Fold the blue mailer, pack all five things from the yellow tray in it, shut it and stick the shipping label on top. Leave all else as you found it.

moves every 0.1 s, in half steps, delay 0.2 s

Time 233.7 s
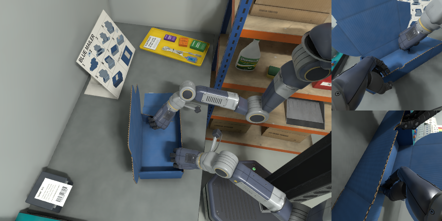C558 R489734376449580532467516407000t510538624i520550625m505550624r487549621l474548609e595701374 L518725334494593535599511488024t515472624i521433625m504433625r488434621l473432610e609703269

R500500500t506535483i499481491 Lt500495500i500504500m500505500r500505500l500505500
R501500496 L501500498i500504500m500505500r500505500l500506500
R502500487 L504500488t500496500i500504500m500505500r500505500l500506500
R506500475 L508500476t500496500i500504500m500505500r500505500l500506500
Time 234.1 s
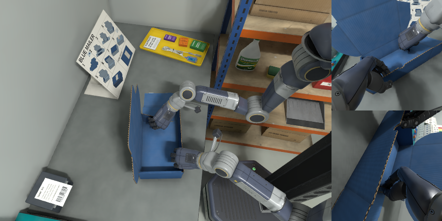C558 R489734376449580532467516407000t510538624i520550625m505550624r487549621l474548609e595701374 L518725334494593535599511488019t515470624i521436625m504436625r488437622l473435610e609703269

R513500455 L512498457t500496500i500504500m500505500r500505500l500506500
R518500436 L515498439t500496500i500505500m500505500r500505500l500506500
R520500423 L518498426t500496500i500505500m500505500r500505500
R522500417i498478489r501499500l499500500 L520500420t500496500i500505500m500505500r500504500
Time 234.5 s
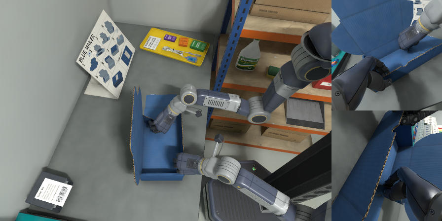C558 R490734369449580532466515407000t511538624i520551626m505549624r488547620l474548609e596701373 L519725327494593535599511488006t515464624i521442625m504444625r488444622l473444610e612703268

R520500423t504534483 L519500424t500495500i500505500
R517500430 L517500433t500492497i500504498m500502498r500504500l500502500
R514500448 L513500452t502479491i499510495m500504497
R509500467 L508500469t504468483i498516491m501508495
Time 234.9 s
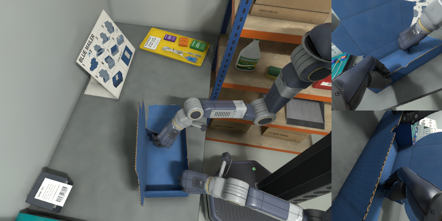C558 R494734354449580532466516407000t512538624i521551626m505549624r488547621l473548608e600702372 L523725312494593535599511488000t515462625i521446626m504448626r488448622l473447610e622703265

R505500484 Lt504468483i498517492r501505497
L502500497i500518492m501509496r501506497l500501500
hold
R503500500
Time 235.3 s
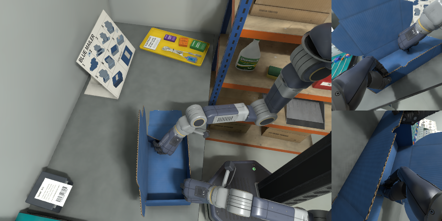C558 R495734346449580532466515407000t511538624i522551626m505549624r489547621l473548609e601702371 L525725305494593535599511488000t515459624i517446624m504448625r487450622l473449610e626702265

Lt500469483r501504498
Rt502526488i498484493m500495497r500499500
Rt500509497i499494498m500498499r500499500 L502504504
R503498500t500499500i501501500m500501500r500501500l500501500 L502508504
Rt501498500i501502500m500502500r500502500l500502500 L504510505
